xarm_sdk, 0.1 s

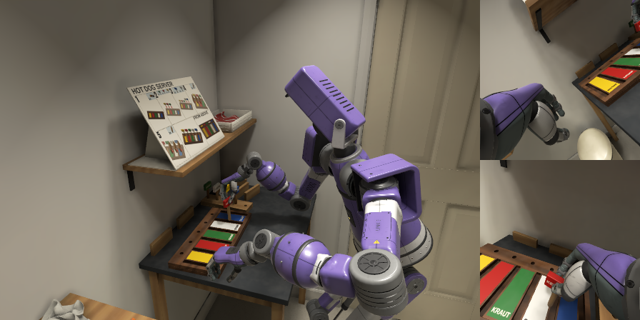R 461 -341 143, 15 30 -94, 89 -46 0, 8, tips 17 35 124, 20 58 126, 4 57 125, -12 54 122. L 505 147 143, 22 -13 -97, -84 48 -26, 25, tips 15 -27 124, 21 -67 125, 4 -67 126, -13 -67 122. Base. Camera 523 907 792, -9 -94 -34, -99 11 -2
right.set_servo_cartesian([460.7, -340.6, 143.0, -179.8, -19.8, 62.6])
right.set_gripper_position(68)
right.move_thumb(16.7, 34.7, 123.8)
right.move_index(20.5, 58.2, 125.8)
right.move_middle(3.8, 56.5, 124.8)
right.move_ring(-12.1, 54.1, 121.5)
left.set_servo_cartesian([504.7, 146.7, 142.5, -165.0, -0.2, -120.1])
left.set_gripper_position(220)
left.move_thumb(14.9, -26.8, 124.3)
left.move_index(21.2, -66.7, 125.3)
left.move_middle(3.6, -66.5, 125.6)
left.move_ring(-12.7, -67.0, 121.7)
base.move(0.0, 0.0, 0.0)

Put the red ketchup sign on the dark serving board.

right.set_servo_cartesian([485.6, -317.3, 143.0, -179.8, -19.8, 63.6])
right.set_gripper_position(0)
right.move_thumb(15.8, 63.8, 110.7)
right.move_index(19.8, 37.4, 116.5)
right.move_middle(4.7, 50.3, 122.3)
right.move_ring(-12.0, 50.5, 119.8)
left.set_servo_cartesian([504.7, 146.8, 142.5, -165.0, -0.3, -120.1])
left.set_gripper_position(223)
left.move_thumb(14.9, -26.6, 124.3)
left.move_index(21.2, -66.2, 125.1)
left.move_middle(3.7, -66.4, 125.5)
base.move(0.0, -0.1, 0.0)
